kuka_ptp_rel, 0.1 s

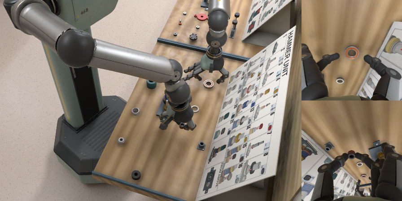R joints 106 13 -128 82 -46 25 -18, 597 -41 883, -1 21 -98, -100 -4 1, 15, tips 0 -17 144, 23 79 144, 0 15 146, -23 83 143. L joints 102 39 -125 102 -61 3 1, 520 239 831, 1 0 -100, 87 50 1, 60, tips 0 40 137, 23 -103 129, 0 -38 138, -23 -101 130. Torso joints 719. Camera 1014 -663 1945, -42 46 -78, 74 67 0

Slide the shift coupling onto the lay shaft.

R: PTP_REL {A1 1.21, A2 0.60, A3 0.83, A4 4.18, A5 -0.22, A6 -1.03, A7 -0.65}
R: GRIP(0.1)
R: SET_index({index_x 0.0, index_y 1.5, index_z -0.6})
L: GRIP(60.0)
